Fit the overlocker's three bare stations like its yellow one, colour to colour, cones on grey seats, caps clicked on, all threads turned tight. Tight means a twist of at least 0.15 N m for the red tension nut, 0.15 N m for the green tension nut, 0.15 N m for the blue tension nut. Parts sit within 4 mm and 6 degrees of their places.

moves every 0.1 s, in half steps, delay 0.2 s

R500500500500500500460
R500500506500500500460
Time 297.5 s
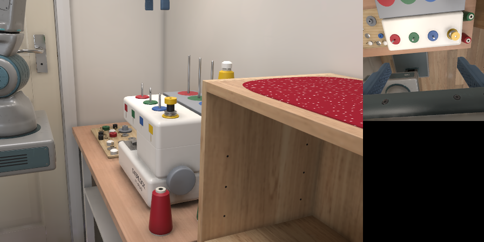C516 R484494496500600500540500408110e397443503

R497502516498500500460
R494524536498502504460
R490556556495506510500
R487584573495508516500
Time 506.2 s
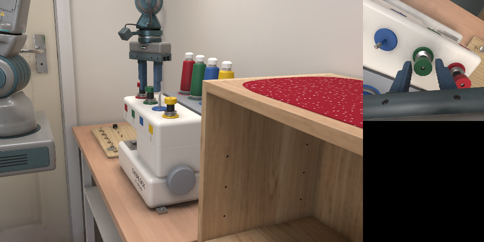C516 R479547504500600500418500558038e403445503

R500500498500436500500
R500500500500400500500
R500500500500386500500
R500500500500386500500
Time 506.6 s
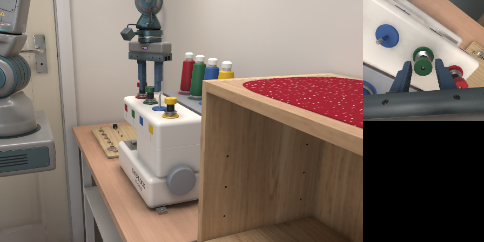C516 R479547504500600500409500542038e403445503

R500500500500386500500
R500500500500386500500
R500500500498386500500
R500500500498386500500
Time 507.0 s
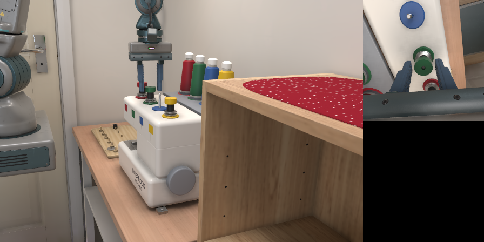C516 R479547504500600500410500457038e402445502

R500500500500386500500
R500500500500386500500
R500500500500386500500
R500500500498384500500e501500488
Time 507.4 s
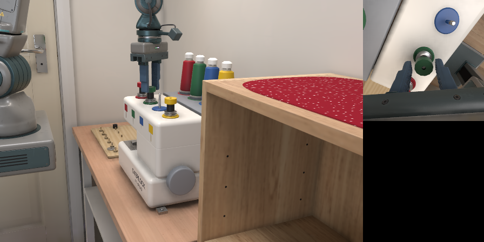C516 R479547504500600500457500410038e402445502

R500500500498384500500
R500500498498386500500
R500500500500386502500
R500498500500386502500
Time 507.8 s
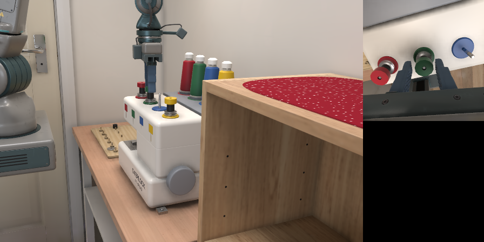C516 R479547504500600500534500406038e402445500

R500500500500386500500
R500500500500386500500
R500500500500386500500
R500500500498386500500
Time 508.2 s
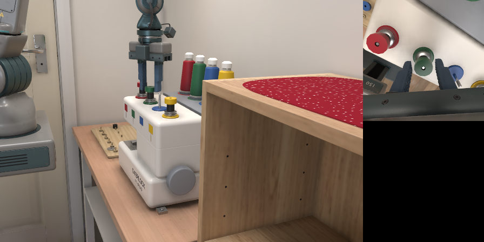C516 R479547504500600500594500467038e403445498

R500500500498386500500
R500500500500386500500
R500500500500386500500
R500500500500408500500
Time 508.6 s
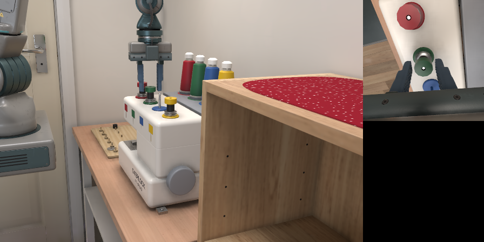C516 R479547504500600500594500534038e403445498

R500500500500450500500
R500500500
hold
hold
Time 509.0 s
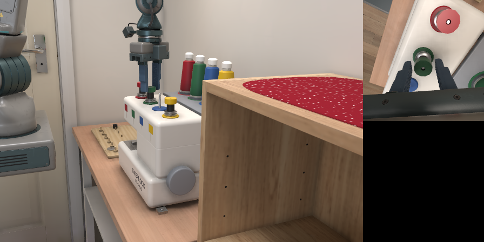C516 R479547504500600500558500582038e403445497

hold
R500500500500500500462
hold
hold
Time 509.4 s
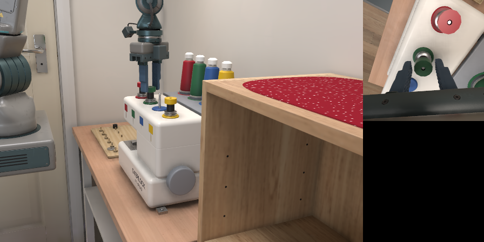C516 R479547504500600500558500582038e403445497

hold
R500500500500508500500
R500500500500544500500
R500500500500584500500
R500500500500608500500
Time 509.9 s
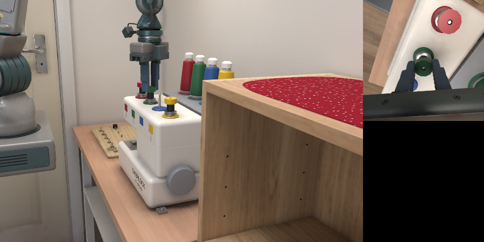C516 R479547504500600500559500581027e403445497

R500500500500612500500
R500500500500614500500
R500500500500614498500
R500500500500614498500
